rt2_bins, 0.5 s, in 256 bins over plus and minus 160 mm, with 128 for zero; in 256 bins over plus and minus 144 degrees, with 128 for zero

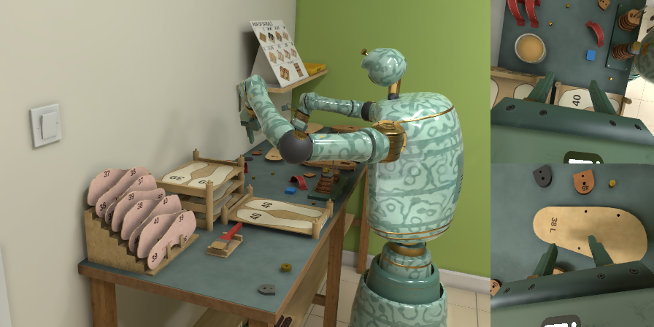R 579 -321 72, 40 17 -90, 38 -92 0, 57. L 500 212 216, 0 -44 -90, -100 1 0, 65. Base. Camera -78 1748 645, 37 -88 -30, -92 -39 2

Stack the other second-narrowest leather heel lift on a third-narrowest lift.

0 149 130 121 128 128 128 123 128 128 128 128 128 128 105 128 128 128
